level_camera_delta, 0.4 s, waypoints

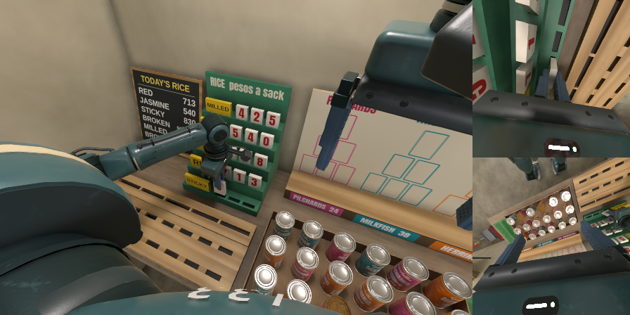R 144 153 133, 0 100 0, -83 0 56, 110. L -54 530 453, 0 100 0, -42 0 -91, 11. Base. Head 34 43. Camera 624, 0 68 73, 100 0 0

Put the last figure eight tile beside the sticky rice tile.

R500500500 L500507500500500500495 B500500500 E500500
